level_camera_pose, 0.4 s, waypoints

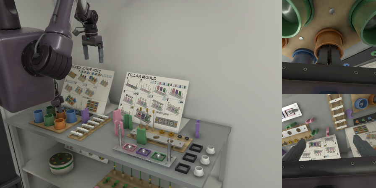R -255 308 1297, 0 100 0, -75 0 67, 110. L -519 694 1444, 21 98 6, -25 0 97, 6. Base. Camera 729, -1 37 93, 100 3 0
R436577574500600500425500567110 L370674611521598506475500597006 B500500500

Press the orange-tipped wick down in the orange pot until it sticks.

L370674611521598506475500597008
